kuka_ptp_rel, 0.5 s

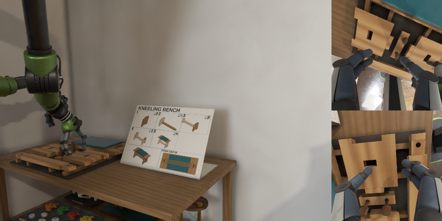R joints -42 17 60 -43 -66 -119, 489 24 825, -5 -26 -97, -98 17 0, 66, tips 0 -42 145, 12 41 146, -12 41 146. L joints 3 12 84 36 -92 94, 558 190 921, 3 7 -100, 10 -99 -7, 61, tips 0 39 145, 12 -39 146, -12 -39 146. Torso joints 765. Base. Camera -500 -854 1169, 91 39 -14, 39 -92 -2

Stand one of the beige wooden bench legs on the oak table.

R: PTP_REL {A1 0.04, A2 0.08, A3 -0.15, A4 0.01, A5 0.06, A6 0.00}
R: GRIP(66.1)
L: PTP_REL {A1 1.68, A2 -14.94, A3 8.34, A4 -1.22, A5 23.64, A6 35.37}
L: GRIP(65.4)
